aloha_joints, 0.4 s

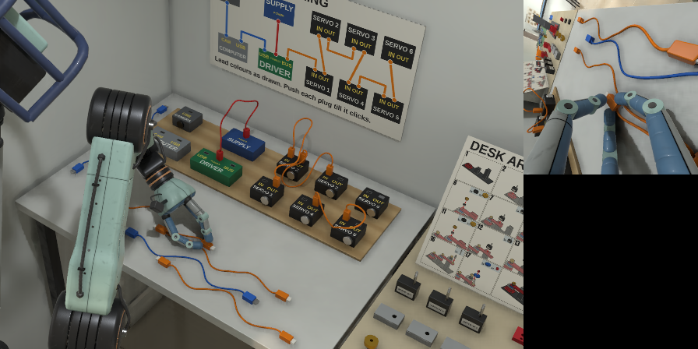R joints -32 14 116 -46 84 -28, 342 17 17, -8 -80 -59, 2 59 -80, 16, tips 0 -15 147, 15 6 146, -14 6 146. Torso joints 56. Base. Camera -564 -673 1152, 66 40 -64, 56 -83 5
[-0.550, 0.249, 2.024, -0.804, 1.463, -0.494, 0.11, 0.000, -0.015, 0.147, 0.015, 0.006, 0.146, -0.014, 0.006, 0.146, 0.056, 0.000, 0.000, 0.000]

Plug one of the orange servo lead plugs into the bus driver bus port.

[-0.546, 0.261, 2.027, -0.807, 1.450, -0.487, 0.07, 0.000, -0.007, 0.147, 0.013, 0.008, 0.146, -0.014, 0.008, 0.146, 0.056, 0.000, 0.000, 0.000]
